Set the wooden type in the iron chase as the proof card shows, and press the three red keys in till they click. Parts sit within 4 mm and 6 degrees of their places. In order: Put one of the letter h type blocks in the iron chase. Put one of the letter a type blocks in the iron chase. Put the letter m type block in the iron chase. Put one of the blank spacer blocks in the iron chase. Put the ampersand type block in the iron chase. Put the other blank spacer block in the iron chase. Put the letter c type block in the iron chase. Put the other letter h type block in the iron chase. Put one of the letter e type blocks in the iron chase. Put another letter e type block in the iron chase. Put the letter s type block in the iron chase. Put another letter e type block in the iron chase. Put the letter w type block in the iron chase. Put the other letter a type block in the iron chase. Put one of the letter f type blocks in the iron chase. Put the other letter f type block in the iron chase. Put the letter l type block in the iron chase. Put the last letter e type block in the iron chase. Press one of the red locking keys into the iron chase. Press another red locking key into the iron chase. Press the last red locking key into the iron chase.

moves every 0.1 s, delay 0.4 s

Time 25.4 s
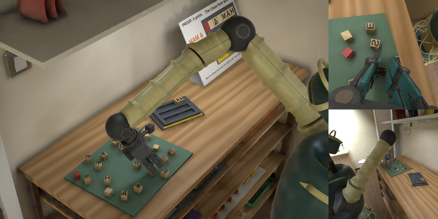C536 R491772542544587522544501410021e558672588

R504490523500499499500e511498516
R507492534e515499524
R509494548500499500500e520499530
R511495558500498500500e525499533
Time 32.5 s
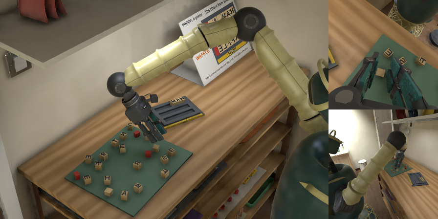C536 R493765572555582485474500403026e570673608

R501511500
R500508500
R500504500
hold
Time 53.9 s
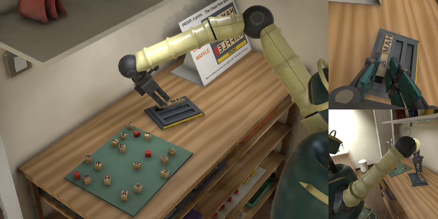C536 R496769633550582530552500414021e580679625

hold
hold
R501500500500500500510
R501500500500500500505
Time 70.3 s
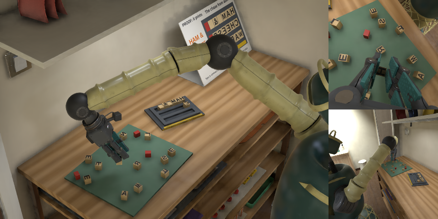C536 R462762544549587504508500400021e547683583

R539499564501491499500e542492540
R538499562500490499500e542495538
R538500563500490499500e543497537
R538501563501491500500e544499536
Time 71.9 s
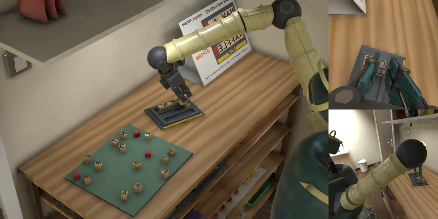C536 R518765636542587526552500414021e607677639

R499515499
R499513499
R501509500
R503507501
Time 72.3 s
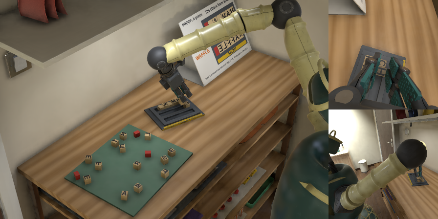C536 R518765636542587526552500414021e607677639

hold
hold
R501501501
R501501501500500499510
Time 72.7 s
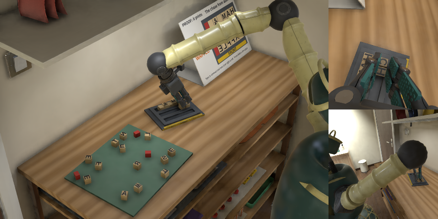C536 R518771636543587526552500414021e605679639

R501501501500500499505e500503503
hold
hold
R499496499
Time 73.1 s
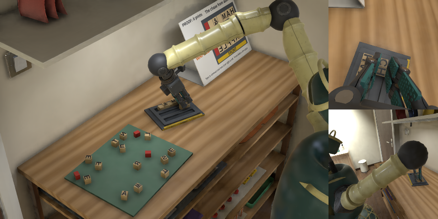C536 R519772636542587526552500414021e606679640

R499486499
R499478498
R497481495
R492489490500501500500
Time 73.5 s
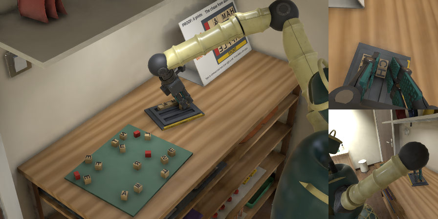C536 R519772636543586526552500414026e606680641

R484493482500503500500e484498491
R476493472500504500500e474499486
R467494462500505500500e464498479
R461495455500506500500e457498473
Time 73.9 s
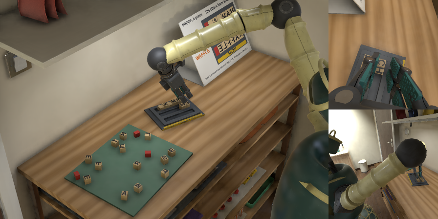C536 R519765635543587526552500414026e606677639

R458497450500507500500e453500469
R456499449500507500500e452504468
R455500448500507500500e453506466
R456501449500507500500e454509465
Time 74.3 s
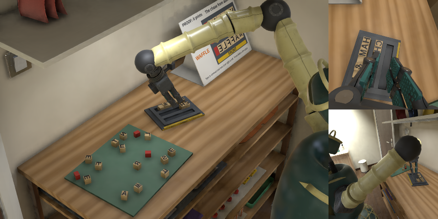C536 R506762621544587523546500411026e596676632

R456501449500507501500e456511464
R455503449499507501500e457514463
R458506452499506500500e459517464
R463508458500506500500e464518467
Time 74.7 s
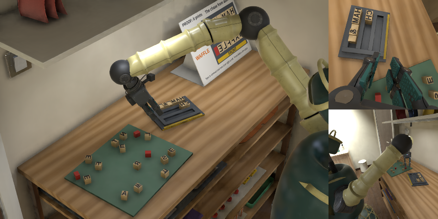C536 R487762599547586518536500407026e575677618

R474507470500504501500e475514476
R485505482500502501500e486509487
R494502493e494504495
R498501499
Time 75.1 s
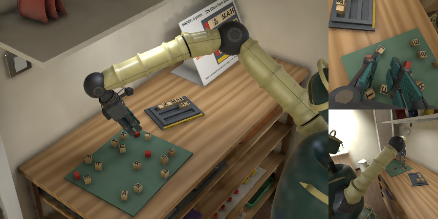C536 R469763578549586513527500404026e556683602

hold
hold
R501500501500501500500
R501500501500501500504
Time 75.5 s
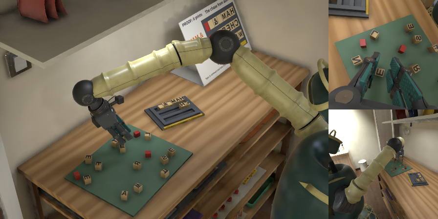C536 R463765571549586512524500403026e549687594

R501503500
R501508498
R501512498500501500500
R500513499
R500512500
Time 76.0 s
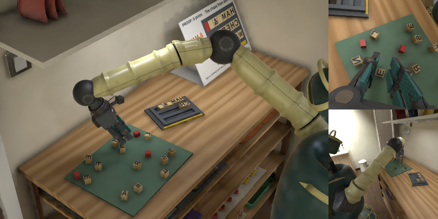C536 R463765571549587512523500403029e549687594

R500509500
R500505500
hold
hold
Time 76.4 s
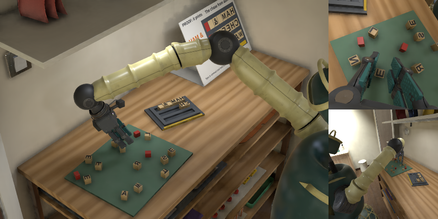C536 R464770571549587511522500402030e548688595

R500500499500500500484
hold
hold
R500499500
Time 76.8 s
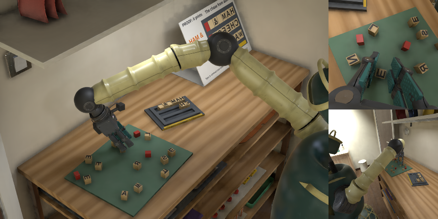C536 R464772571549587511522500402030e547689595

hold
R500492500500500500492
R500481500
R503478500500502500500e507492502
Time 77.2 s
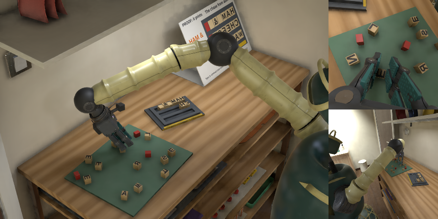C536 R464773571549587511522500402021e547689595

R509483500500505500500
R517490501500512500500
R526492500500520500500
R534493499500527500500
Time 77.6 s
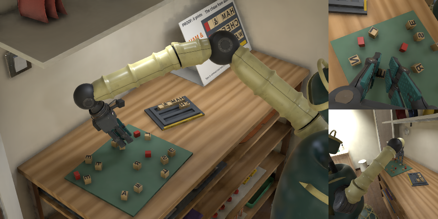C536 R463769571549587511522500402021e548688594

R539494499499535500500e539479529
R539495501499540500500e545480533
R536496504499542500500
R531498507499544500500
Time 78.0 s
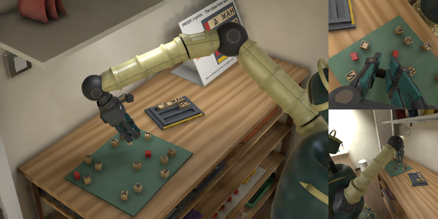C536 R470763571550587503505501400021e555682599

R526498511499544500500
R521499517499544500500e551483523
R517499522499543500500e551485520
R514500528499543500500e551484515
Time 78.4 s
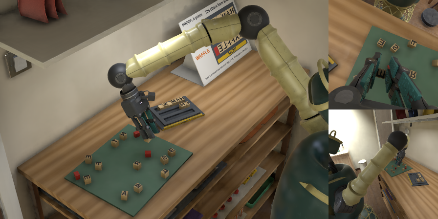C536 R488762572541587473444500417021e573673611

R512499533500543500500e550483509
R511500541500544500500
R511501547500543500500
R512501554500543500500
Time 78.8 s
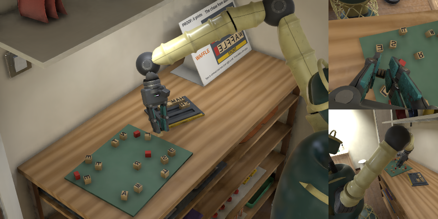C536 R497761580516587453405500468021e595664620

R515502560501543500500e541484492
R517504562501540500500
R518506560501536500500
R515506549501528499500
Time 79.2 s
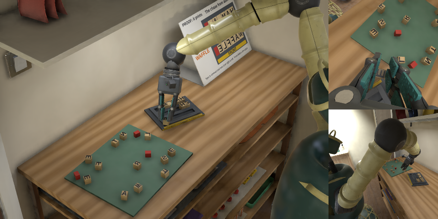C536 R501762599484586452405500532021e616658623

R511504532501519499500
R506503517502510499500
R502501506
R500500500501500500500
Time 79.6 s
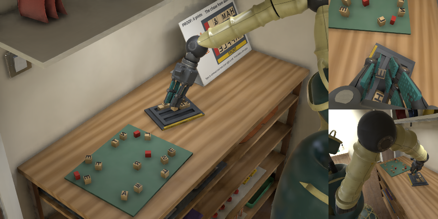C536 R508763622462586465434501575021e631652620

hold
hold
hold
R499500499
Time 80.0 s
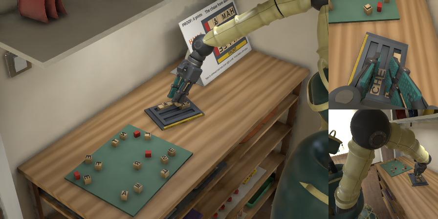C536 R511765631457586474449500586021e633649616

R498500499
hold
hold
hold
R501506500
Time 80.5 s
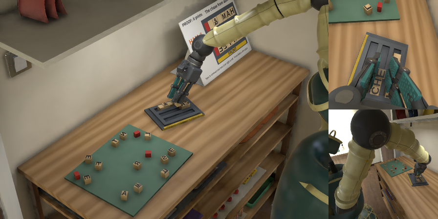C536 R511765631457586474448500586021e633649616

R501513501
R500515501e498507510
R500512500
R502509500
R503507501
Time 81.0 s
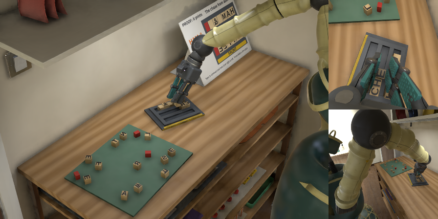C536 R511766631457587474448500586021e632650617

R502505501
hold
hold
R500501500500500500510
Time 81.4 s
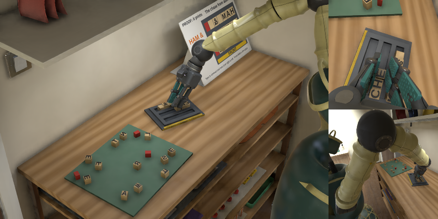C536 R511771631457586474448500586021e631652620

R500501500500500500505
hold
hold
R500497499
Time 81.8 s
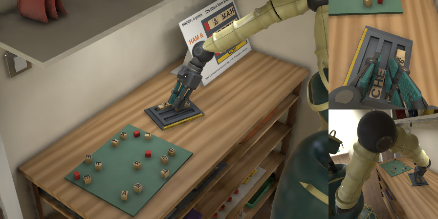C536 R512772632457586474448500586021e631652620

R500488499
R500479499
R499480494
R499487488500499500500
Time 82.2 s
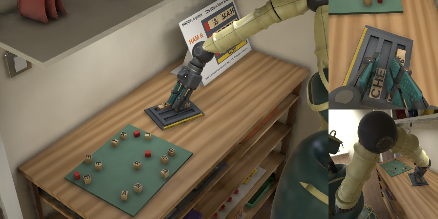C536 R512772632457586474448500586026e631652620

R497491478500497500500
R497492467500496500500
R495493453500495500500e497491486
R494495443500494500500e495491484
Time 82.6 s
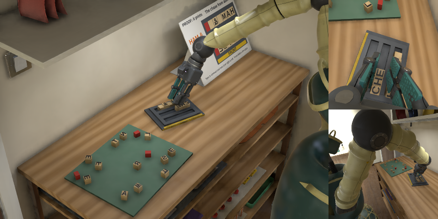C536 R512766631457586474448500586026e633650617

R495498438500493500500e492491482
R495499436500492500500e489492482
R494500435499492500500e487492483
R494502435499493500500e485494483
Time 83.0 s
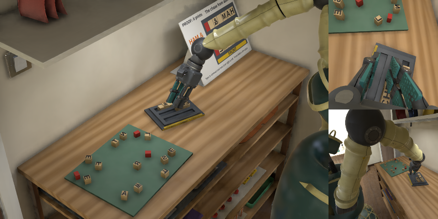C536 R510762617458586472444499583026e633646611

R495505439500493500500e484496485
R496507445499494500500
R497507460499495500500
R498506476
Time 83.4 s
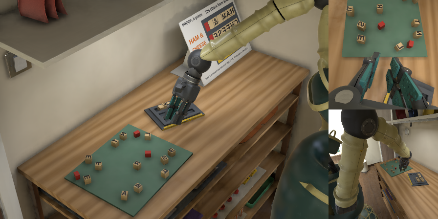C536 R508762590462587468435499576026e628642603

R499503489
R499501496499499500500
hold
hold
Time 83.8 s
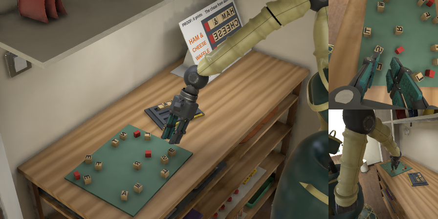C536 R506764567465587465429500570026e621640596

hold
R501500500
R500503501500500500504
R499507502
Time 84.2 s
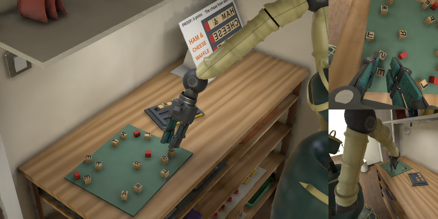C536 R506765564465587464428500569026e620640596

R498512502500501500500
R499514501
R500512500
R500509500
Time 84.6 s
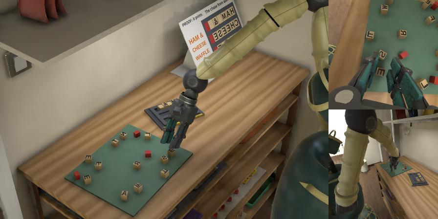C536 R506766564465587464428500569030e619640596

R500506500
hold
hold
hold
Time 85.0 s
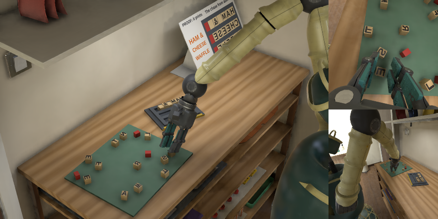C536 R505771565465586464428500570030e616642598

hold
hold
hold
R500500500
hold
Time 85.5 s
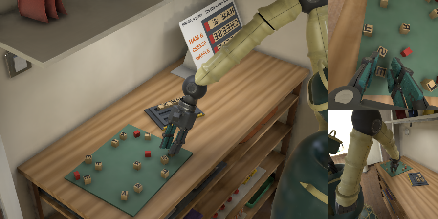C536 R505773565465586464428500570030e615643599

hold
R500500500500500500484
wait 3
R500493500
R501482500500500500492
R501478499500498500500
R502483498500494500500e510499502
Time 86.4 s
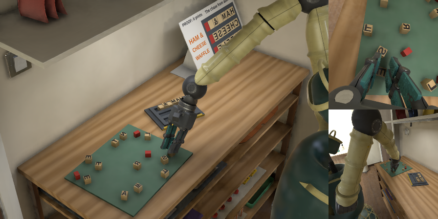C536 R505773565465586464428500570021e615643599

R502490497500488500500e505505514
R505493496500481500500e502511523
R510494496500474500500e500516531
R514494497500466500500e497522537
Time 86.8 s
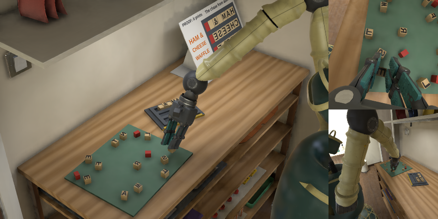C536 R506767565465586464428500569021e619641597

R518495502500460499500e494526540
R520497509500457499500e491527537
R521498515500456499500e489527533
R521499521500456499500e487525528
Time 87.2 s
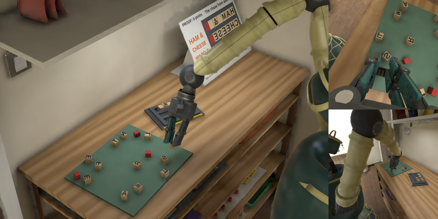C536 R508763563476587456412499547021e620645605

R519500528500456499500
R517500535500456499500
R513501541500456499500
R509500546500456499500e484519515
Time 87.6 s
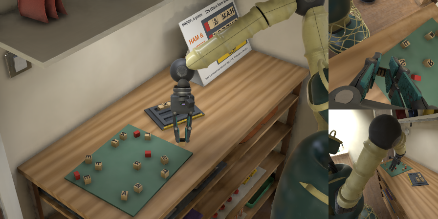C536 R517761567506587451401499488021e618656621

R503501551501456499500e484519513
R497501555501456499500e483517510
R490502556501456499500e483516508
R484503558502456500500e484516507
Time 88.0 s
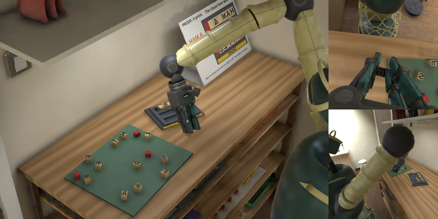C536 R524761581534587464428499430021e612665629

R478505557502457500500e484516506
R474506553501460500500e485514505
R475506542501466500500e488511504
R481505528502476501500e492507502
